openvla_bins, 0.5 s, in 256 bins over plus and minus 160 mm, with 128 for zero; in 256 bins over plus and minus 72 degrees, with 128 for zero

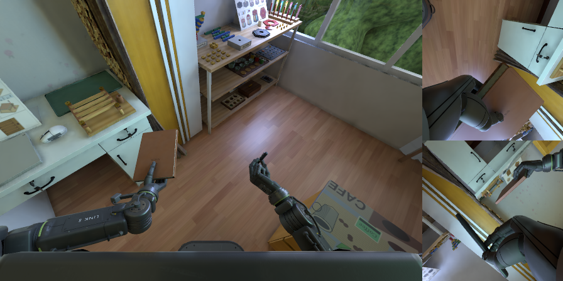R 171 78 596, 15 -81 57, -99 -12 8, 5, tips 14 29 105, 21 48 107, 5 46 106, -9 36 47, -19 35 43. L -208 95 621, 0 -88 48, 0 -48 -88, 10, tips 13 -26 104, 18 -49 105, 3 -48 105, -10 -46 102, -23 -44 91. Base. Head 0 54. Camera 1454, 0 -58 -81

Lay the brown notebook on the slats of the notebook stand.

128 128 128 128 128 128 0 128 128 128 128 128 128 128 128 128 128 128 128 128 128 128 128 128 128 128 128 128 0 128 128 128 128 128 128 128 127 128 128 128 128 128 128 128 179 129 139 128 128
